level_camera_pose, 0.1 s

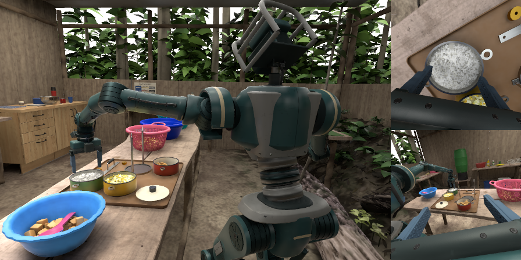R 341 112 1196, -96 7 -26, -26 -8 96, 110. L -463 359 906, -2 100 -1, 71 2 70, 94. Base. Camera 459, 0 20 98, 100 -2 0
R585528549404507474474492596110 L384590477498600499571502570094 B500500500

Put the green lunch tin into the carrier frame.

L385592476499600500571501571094
